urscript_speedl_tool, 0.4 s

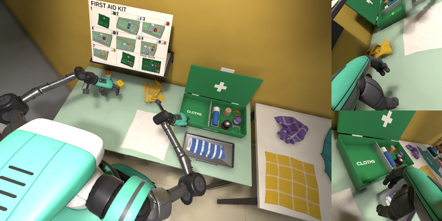R 124 885 410, 9 100 4, 93 -10 36, 46, tips 15 16 124, 24 77 125, 6 77 125, -10 40 66, -21 39 59. L -302 874 594, 1 100 1, -98 1 -21, 61, tips 15 -9 125, 24 -85 125, 7 -84 126, -10 -40 66, -22 -39 59. Base. Camera 1019, 5 87 48, 100 -5 0

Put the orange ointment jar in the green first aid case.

speedl(in_tool([0.000, 0.000, 0.000, 0.00, 0.00, 0.00]), a=5) # right
rq_move(132) # right
set_thumb([0.000, 0.000, 0.000]) # right
set_index([0.000, 0.000, 0.000]) # right
set_middle([0.000, 0.000, 0.000]) # right
set_ring([0.000, 0.000, 0.000]) # right
set_little([0.000, 0.000, 0.000]) # right
speedl(in_tool([0.000, 0.000, 0.000, 0.00, 0.00, 0.00]), a=5) # left
rq_move(92) # left
set_thumb([0.000, 0.000, 0.000]) # left
set_index([0.000, 0.000, 0.000]) # left
set_middle([0.000, 0.000, 0.000]) # left
set_ring([0.000, 0.000, 0.000]) # left
set_little([0.000, 0.000, 0.000]) # left
set_base([-0.038, 0.160, 0.004])
